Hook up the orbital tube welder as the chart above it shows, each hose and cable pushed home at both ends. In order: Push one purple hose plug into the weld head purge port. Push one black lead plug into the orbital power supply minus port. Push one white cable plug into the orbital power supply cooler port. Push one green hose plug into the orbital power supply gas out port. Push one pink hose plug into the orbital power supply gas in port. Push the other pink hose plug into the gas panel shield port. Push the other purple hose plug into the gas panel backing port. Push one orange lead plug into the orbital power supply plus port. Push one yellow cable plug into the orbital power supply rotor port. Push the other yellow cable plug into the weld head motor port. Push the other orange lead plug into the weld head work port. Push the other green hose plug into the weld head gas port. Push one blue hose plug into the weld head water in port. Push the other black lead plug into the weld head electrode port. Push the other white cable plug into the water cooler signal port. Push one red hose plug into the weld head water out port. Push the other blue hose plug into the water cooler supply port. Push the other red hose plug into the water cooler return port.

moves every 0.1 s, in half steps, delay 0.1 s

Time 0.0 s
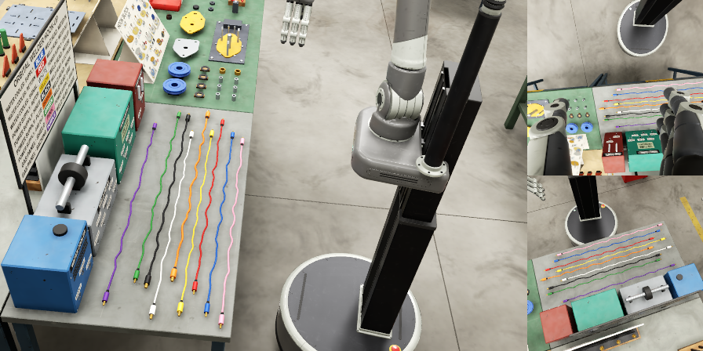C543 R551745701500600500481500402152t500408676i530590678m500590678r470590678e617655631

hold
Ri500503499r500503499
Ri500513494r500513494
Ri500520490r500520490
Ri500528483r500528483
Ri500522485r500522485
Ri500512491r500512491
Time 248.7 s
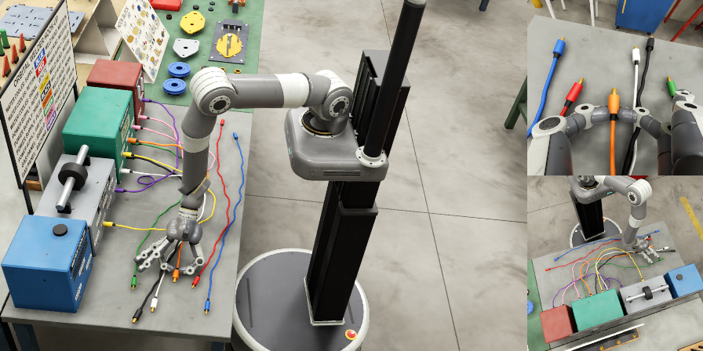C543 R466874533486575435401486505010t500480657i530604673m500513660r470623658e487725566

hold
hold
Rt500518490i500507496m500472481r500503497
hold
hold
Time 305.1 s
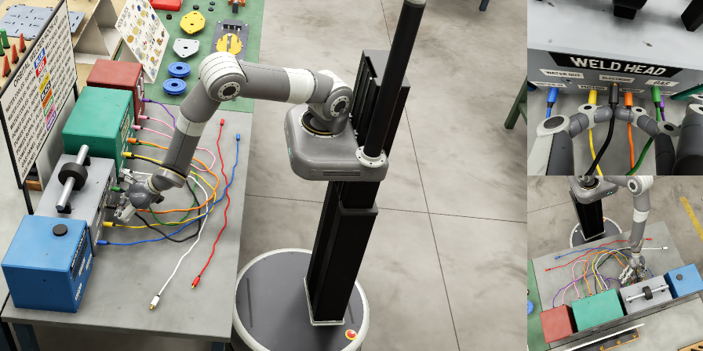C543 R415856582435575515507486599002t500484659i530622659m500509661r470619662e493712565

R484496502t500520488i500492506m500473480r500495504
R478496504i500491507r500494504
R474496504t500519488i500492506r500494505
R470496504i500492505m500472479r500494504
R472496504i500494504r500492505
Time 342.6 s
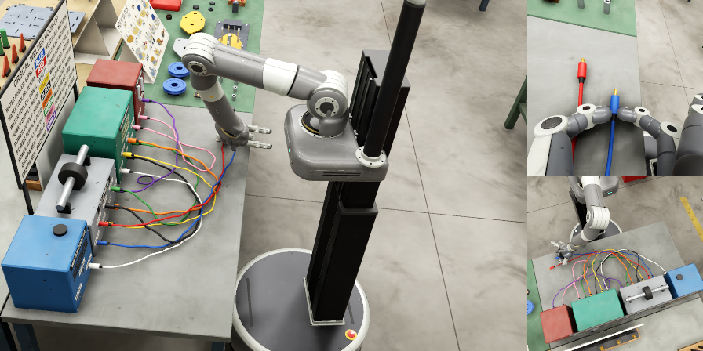C543 R509874701513575565599486497007t500482657i530625657m500513661r470626655e476732623

R492442480502496500500
R486424460506490498500
R478424438512482498500
R472434420520476498500
R470448412524476498500e514494354
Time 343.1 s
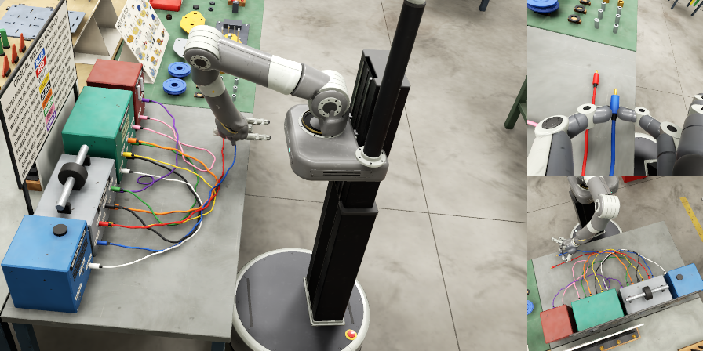C543 R505857691506570571599486506007t500483658i530625657m500513661r470626655e478719610

R470458408524476500500e522504358
R468468404524476500500e532514354
R468474400522476500500e546518354
R470478396520478502500e556516366
R470480396520478504500e560512382
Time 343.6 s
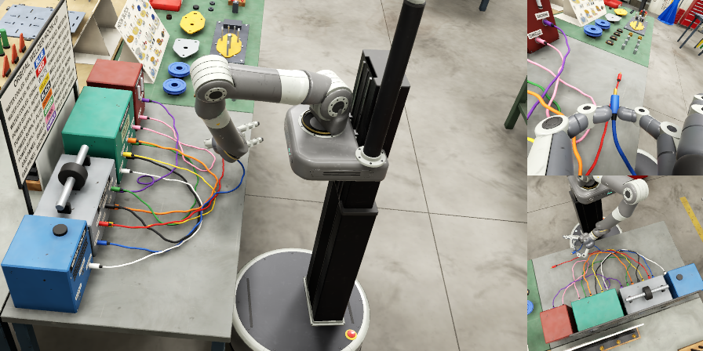C543 R495846665488555583595482526007t500483658i530625657m500513661r470626655e486719572

R468484396518478504500e560508402
R468488396516478504500
R468492394512478504500
R468494394510478504500
R468496396508478502500e550498452
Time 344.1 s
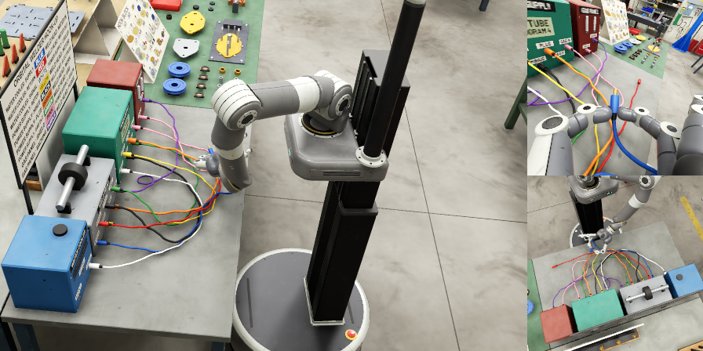C543 R486842636468543585588481543007t500483658i530625657m500513661r470626655e503719546

R468498396506478502500e546496460
R466498396506478502500e544498464
R468500396504478502500e540498470
R468502396500480502500
R466502398500480502500
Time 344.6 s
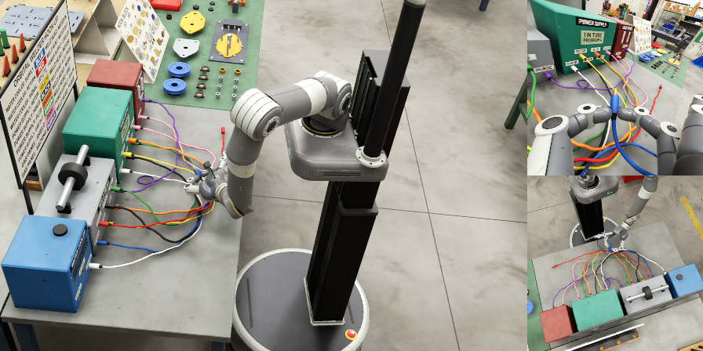C543 R477841607451538578578480559007t500483658i530625657m500513661r470626655e515718536

R466504398498478500500
R466506400496478498500
R464506400494478496500e510490498
R464508400494478494500e504490502
R464510400492478494500e504490502
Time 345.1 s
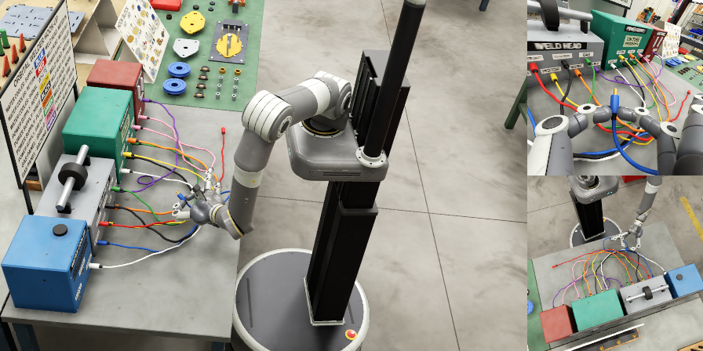C543 R467842578437542566564480574007t500483658i530625657m500513661r470626655e522716532

R464510400492478492500
R462510402490478490500
R458514404490476488500
R458514404490476486500
R458516404488476484500
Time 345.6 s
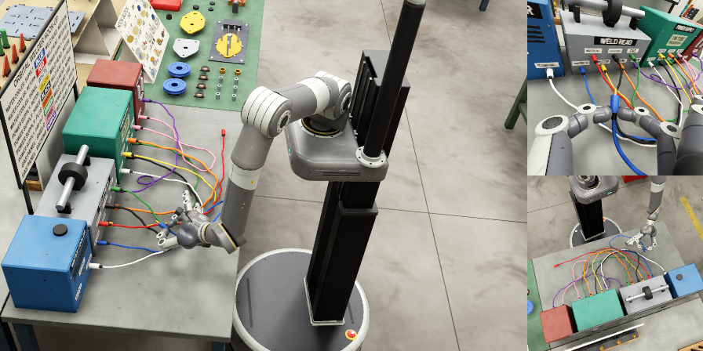C543 R456846550430552549546480587007t500483658i530625657m500513661r470626655e521714533

R454518406488476482500
R452522410488476482500e460502528
R448524412488476480500
R446526414490476478500
R440528416490474478500
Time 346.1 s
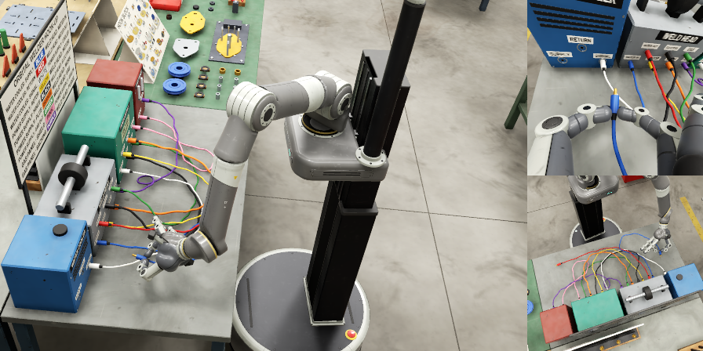C543 R443852524432568528523483596007t500483658i530625657m500513661r470626655e513715539

R436534420492474480500
R428538430494482488500
R424542440496490494500
R424540456496494498500
R430538474
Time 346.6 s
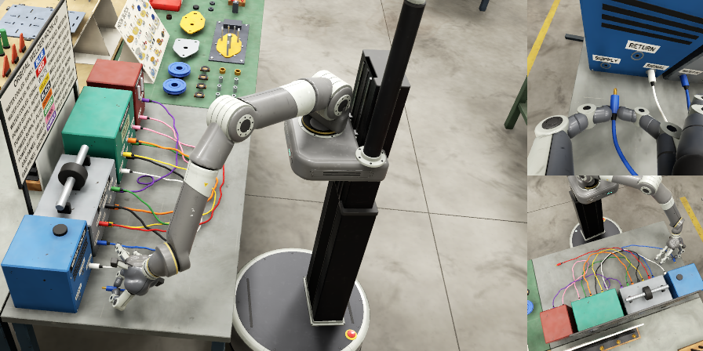C543 R424862503438577515505484599007t500483658i530625657m500513661r470626655e501729544

R446528490
R466518498
R484508502
hold
hold
